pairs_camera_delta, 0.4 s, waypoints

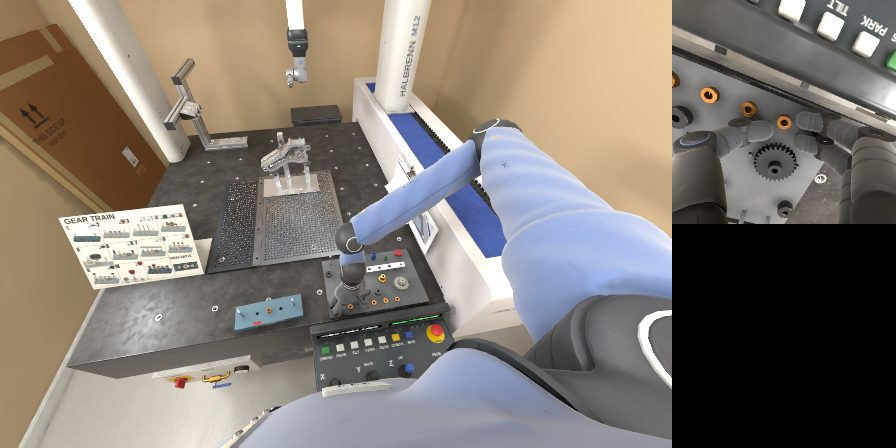R 50 303 881, 0 66 75, -88 35 -31, 25, tips 0 -25 159, 15 23 160, -15 22 160. Base. Camera 873, 0 -66 -75

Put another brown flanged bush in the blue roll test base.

position x=+0 y=+0 z=+0 rotation rx=+0.0 ry=-0.1 rz=+0.1 grip=-11 thumb thumb_x=+0 thumb_y=+6 thumb_z=+0 index index_x=+0 index_y=-6 index_z=+0 middle middle_x=+0 middle_y=-5 middle_z=+0 | base forward=+0 left=+0 turn_left=+0.0
